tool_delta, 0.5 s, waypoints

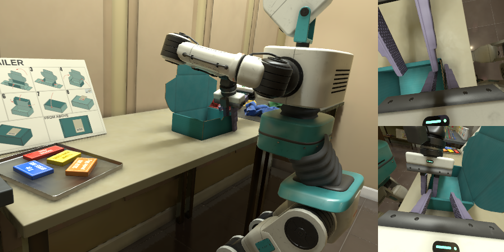R 192 245 1241, -57 51 -65, -75 -1 66, 59. L 212 316 1201, 21 94 26, 76 1 -66, 24. Base. Camera 334, 2 26 97, 100 -8 0

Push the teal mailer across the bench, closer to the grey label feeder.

R530452511505462542524 L486510410499498499540 B500500500
